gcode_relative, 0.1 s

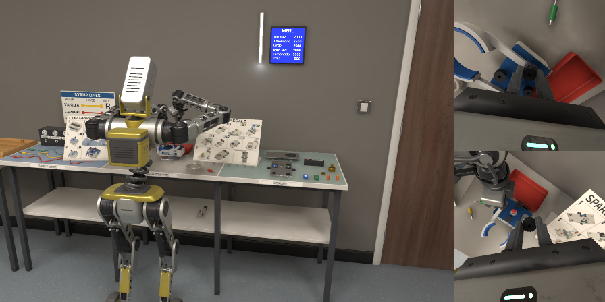R 490 -95 1145, 64 19 -74, 61 -72 34, 25. L 556 29 980, 0 0 -100, 92 39 0, 26. Base. Camera -1620 -679 1591, 95 13 -29, 13 -99 1

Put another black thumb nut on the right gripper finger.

T1 G91 G1 X0.0 Y0.0 Z0.0 A0.0 B0.0 C0.0 S0.0
T2 G91 G1 X0.0 Y0.0 Z-0.8 A0.0 B0.0 C0.0 S0.3
